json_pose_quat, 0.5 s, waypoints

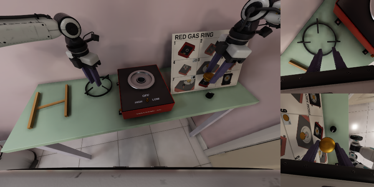R 515 -341 127, 0 0 -100, -100 7 0, 56. L 521 233 81, 1 0 -100, -45 -89 0, 36. Base. Head 0 52. Camera 145 0 466, 61 0 -79, 0 -100 0
{"right": {"position": [0.515, -0.341, 0.127], "rotation": [0.001, 0.682, -0.732, 0.001], "gripper": 0.056}, "left": {"position": [0.521, 0.233, 0.081], "rotation": [0.002, -0.973, 0.230, -0.003], "gripper": 0.036}, "base": [0.000, 0.000, 0.000], "head": [-0.002, 0.909]}

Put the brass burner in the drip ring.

{"right": {"position": [0.523, -0.227, 0.164], "rotation": [0.000, 0.682, -0.731, -0.001], "gripper": 0.046}, "left": {"position": [0.518, 0.277, 0.061], "rotation": [0.004, -0.958, 0.287, -0.002]}}
